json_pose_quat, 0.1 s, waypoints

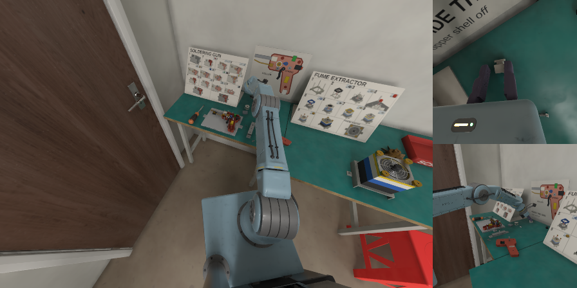R 836 -246 29, 41 -46 -79, -75 -66 0, 27. Head -9 55. Camera 11 174 688, 57 -9 -82, -15 -99 0
{"arm": {"position": [0.836, -0.246, 0.029], "rotation": [0.134, 0.862, -0.390, 0.296], "gripper": 0.027}, "head": [-0.149, 0.960]}

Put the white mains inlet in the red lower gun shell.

{"arm": {"rotation": [0.137, 0.861, -0.389, 0.297], "gripper": 0.000}, "head": [-0.162, 0.960]}
